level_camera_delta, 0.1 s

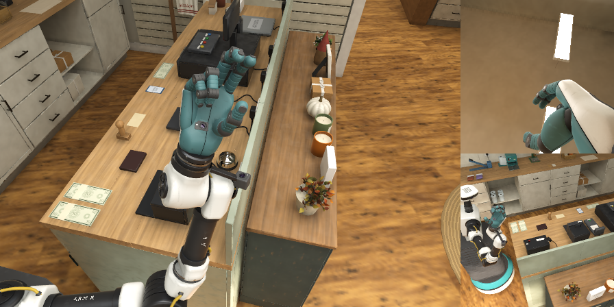R 17 221 332, 39 -81 -44, 6 -46 89, 51, tips 15 14 124, 23 80 125, 6 80 125, -10 40 66, -22 39 59. Camera 902, 1 72 69, 100 -1 0

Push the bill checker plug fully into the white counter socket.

R552536505525490519501t500500500i500500500m500500500r500500500l500500500
